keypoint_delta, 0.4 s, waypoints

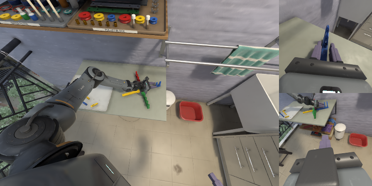R 348 578 -154, -27 43 86, 95 0 30, 0. L 143 765 475, 85 43 30, 30 7 -95, 28. Base. Camera 807, 0 89 45, 100 0 0

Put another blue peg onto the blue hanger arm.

R500500500 L388445451486522518472530513 B500500500
